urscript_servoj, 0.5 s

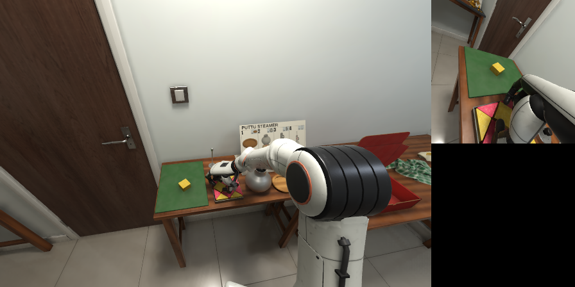R joints -19 22 111 46 41 -107, 550 301 831, -1 1 -100, 32 95 1, 26, tips 24 33 155, 24 96 157, 9 63 89, -14 61 80, -31 59 73. Torso joints 440. Camera 26 180 1522, 78 21 -59, 26 -97 0
servoj([-0.3361, 0.3840, 1.9403, 0.7986, 0.7223, -1.8589])
rq_move(207)
set_thumb([0.024, 0.033, 0.155])
set_index([0.024, 0.096, 0.157])
set_middle([0.009, 0.063, 0.089])
set_ring([-0.014, 0.061, 0.080])
set_little([-0.031, 0.059, 0.073])
set_torso([0.440])

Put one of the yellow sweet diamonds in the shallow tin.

servoj([-0.3372, 0.3797, 1.9410, 0.7953, 0.7225, -1.8544])
rq_move(202)
set_thumb([0.024, 0.032, 0.155])
set_index([0.024, 0.099, 0.157])
set_middle([0.009, 0.064, 0.089])
set_ring([-0.014, 0.061, 0.081])
set_little([-0.032, 0.059, 0.074])
